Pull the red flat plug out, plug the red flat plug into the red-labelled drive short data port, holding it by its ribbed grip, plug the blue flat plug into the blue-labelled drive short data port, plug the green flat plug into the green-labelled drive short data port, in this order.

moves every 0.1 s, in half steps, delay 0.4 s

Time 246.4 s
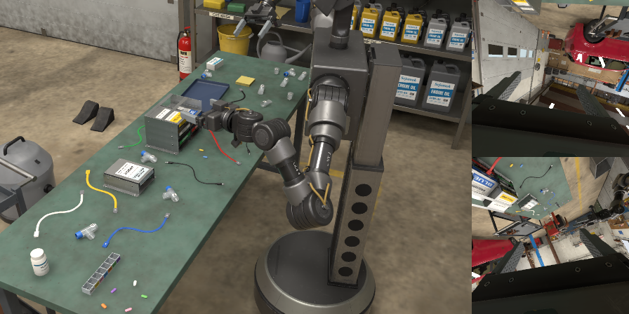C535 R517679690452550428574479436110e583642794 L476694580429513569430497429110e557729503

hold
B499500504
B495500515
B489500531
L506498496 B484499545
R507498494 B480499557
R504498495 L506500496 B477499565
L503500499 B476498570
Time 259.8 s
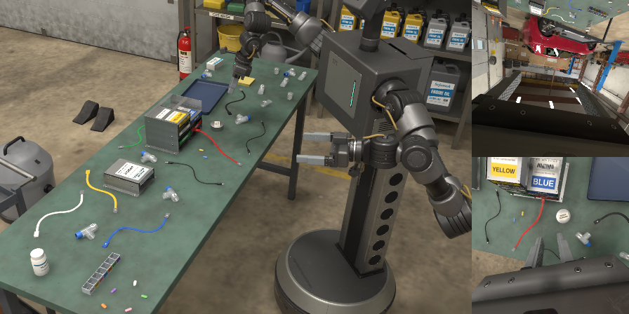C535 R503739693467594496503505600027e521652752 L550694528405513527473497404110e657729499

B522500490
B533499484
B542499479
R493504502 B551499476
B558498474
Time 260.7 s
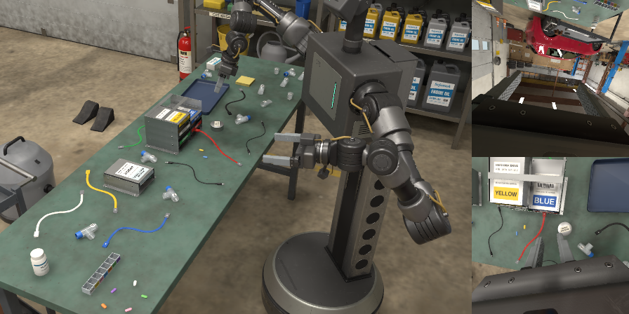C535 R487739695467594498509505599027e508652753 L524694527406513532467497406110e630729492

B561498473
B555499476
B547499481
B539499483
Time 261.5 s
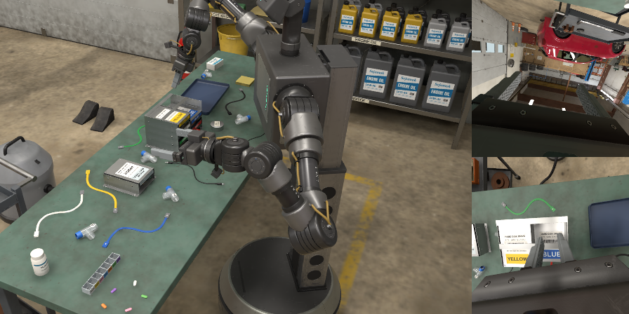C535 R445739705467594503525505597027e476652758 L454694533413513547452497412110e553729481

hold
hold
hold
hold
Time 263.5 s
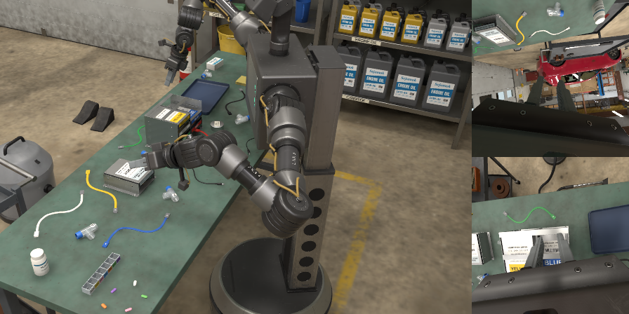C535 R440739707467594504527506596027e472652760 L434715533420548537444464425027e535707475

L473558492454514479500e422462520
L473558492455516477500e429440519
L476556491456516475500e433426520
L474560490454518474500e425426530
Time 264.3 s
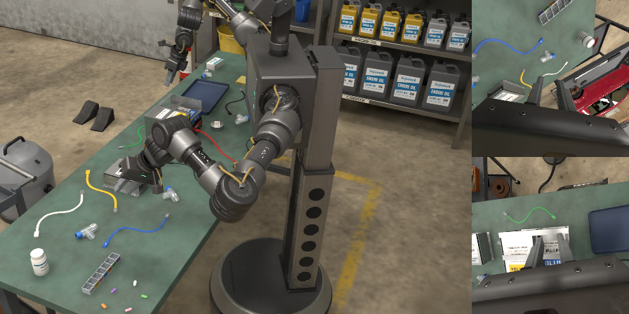C535 R440739707467594504528506596027e472652760 L423738530442581510422449465027e502699482

L466580489456526458500e395470606
L467580490463524463500e403484611
L469576493471518470500e421498603
L472570494480512478500e440510589
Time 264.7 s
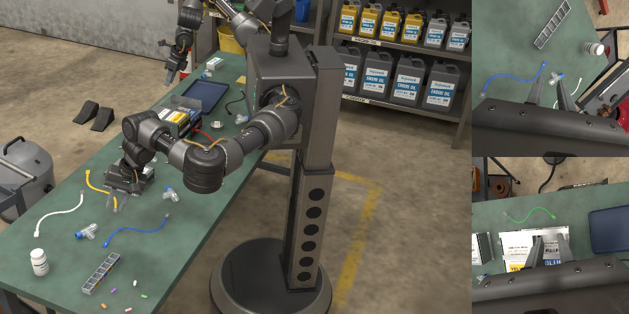C535 R440739707467594504527506596027e472652760 L417751527460591490409460493027e483686494

L482556498488508485500e459514566
L489538500495506492500e477510540
L495518502e489510517
Le496506505
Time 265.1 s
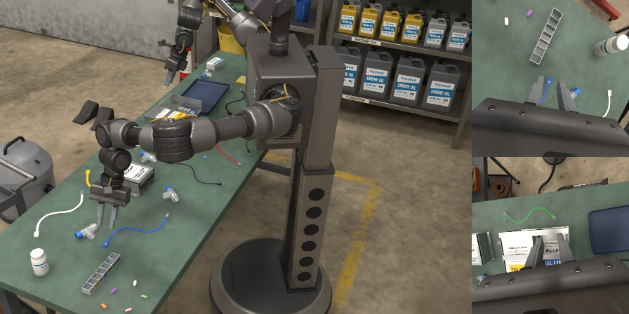C535 R440739707467594504527506596027e472652760 L409769524485593465402491519027e464681516

L502502501500500500500
hold
hold
L499500502
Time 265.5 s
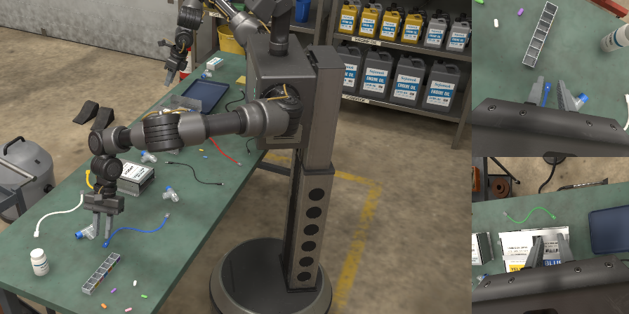C535 R440739707467594504527506596027e472652760 L406777524490591460403500524027e458683526

hold
hold
hold
L502504511
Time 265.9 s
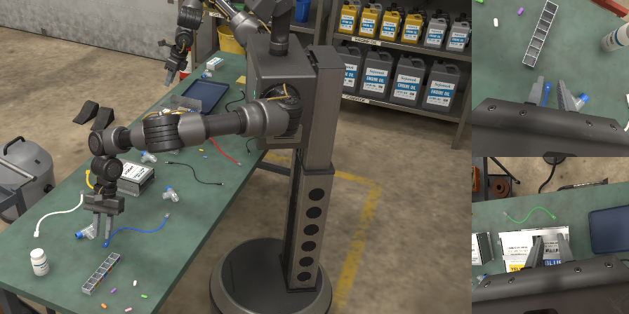C535 R440739707467594504527506596027e472652760 L406777524490591460403500524027e458684526

L504510523
L505520527
L505528521
L502532511
L501530503
L501526498
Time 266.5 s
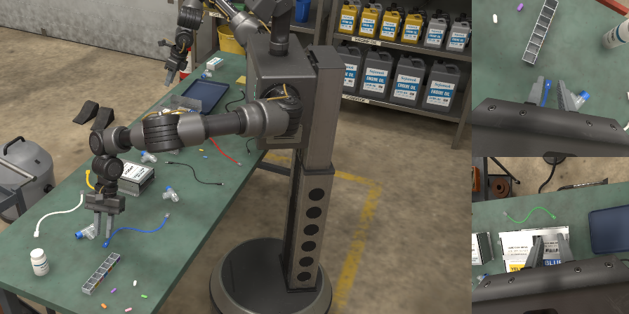C535 R440739707467594504527506596027e472652760 L406778526490591461403500524027e457684527

L501526498
L500522500
L501518503
hold
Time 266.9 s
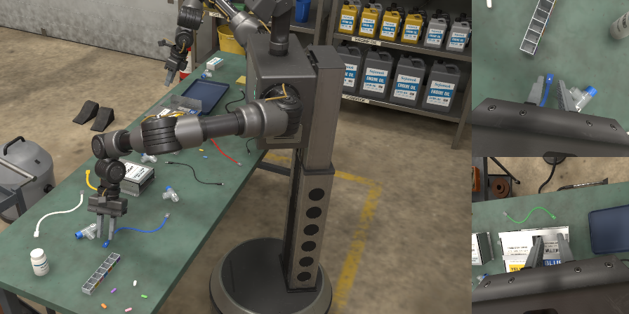C535 R440739707467594504527506596027e472652760 L407784529490591460403500524027e456688529

L500504500
L500504500501500498473
hold
hold
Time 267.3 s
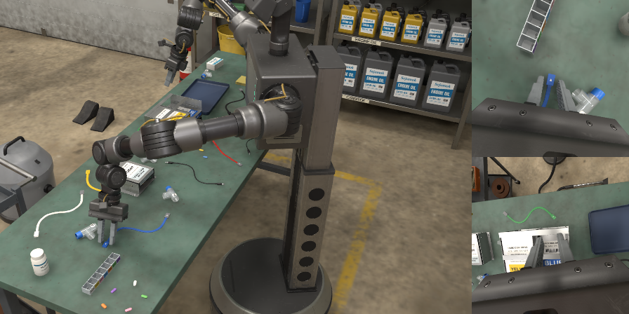C535 R440739707467594504527506596027e472652760 L407789529490591460403500524027e455692530

hold
hold
hold
hold
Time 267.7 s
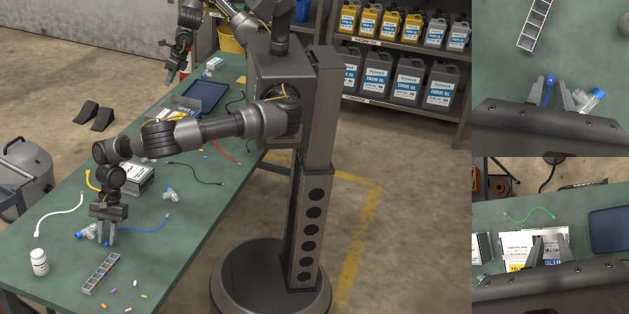C535 R440739707467594504527506596027e472652760 L407789529491591460403500524027e455692530

L503504499500500500500
hold
hold
hold
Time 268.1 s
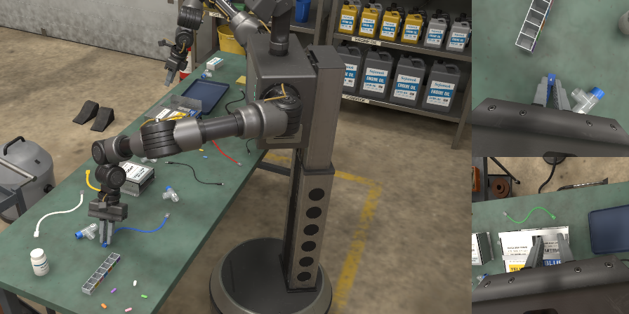C535 R440739708467594504527506596027e472652760 L406789529491591460403500524013e455692530

L501486498
L500464500
L501434503502500501500
L507414505505502504500
L515402506509502510500
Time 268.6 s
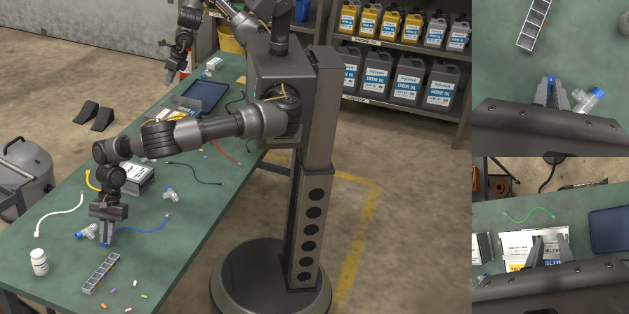C535 R440739707467594504527506596027e472652760 L407789529490591460403500524013e455692530

L523400508512502513500e543412452
L526400510514504514500e550414450
L528400510516504514500e558424447
L527400512516504514500
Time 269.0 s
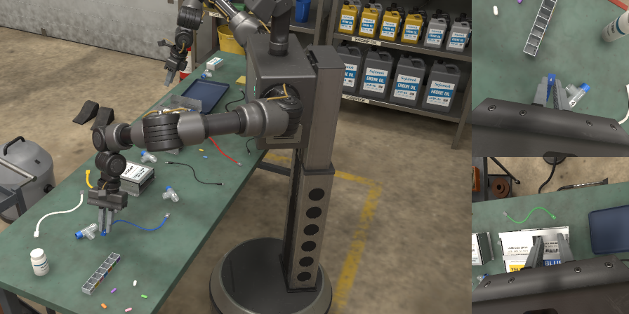C535 R439739707467594504527506596027e472652760 L407774530488592463403497525013e458683526

L527398512516504514500e567436452
L527398512518504515500e571434458
L527404512516504514500e570444462
L526412512514504514500e562460465
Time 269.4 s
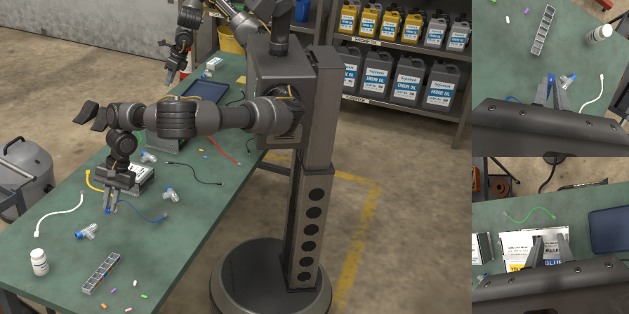C535 R440739707467594504527506596027e472652760 L413753532477593473405484526013e468666515

L520428509511502510500e551474472
L512450507508502507500e535484481
L508470503505502504500e521490489
L502486501
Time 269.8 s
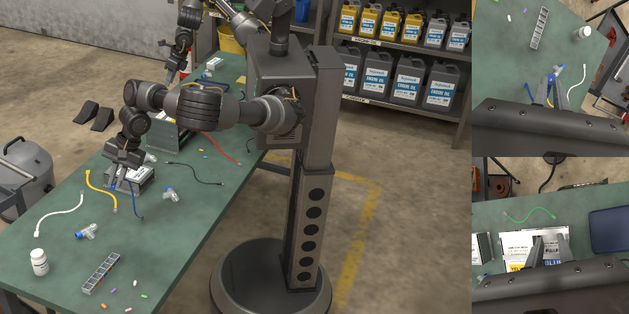C535 R440739707467594504527506596027e472652760 L418735534467593483408472527013e482654506

L500496500502500501500
hold
hold
hold
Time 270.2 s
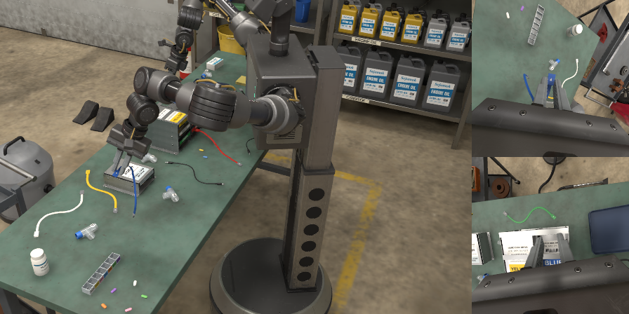C535 R440739707467594504527506596027e472652760 L421724536461592489410465526013e490650501

B499500498
B496500489
B492500475
R503500503 L502496505 B486501460
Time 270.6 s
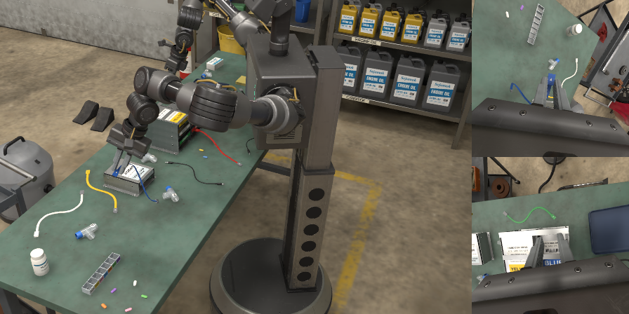C535 R440739707467594504527506596027e472652760 L421723536461591490410464526013e491650501

B482501448
R506498507 L504496508 B479501439
B477501434
B475502429
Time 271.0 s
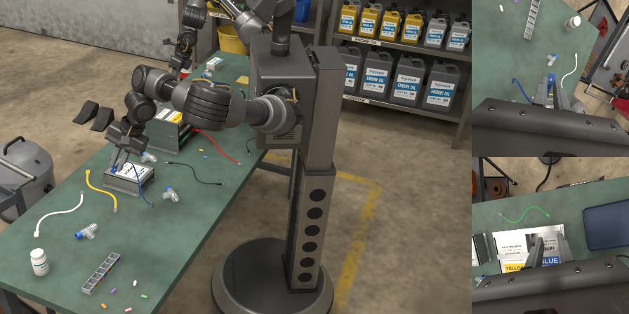C535 R446739713467594506532505594027e478652763 L418724542461592492412464530013e488650503

B475502430
R503500499 B476501433
B479501442
B483501449
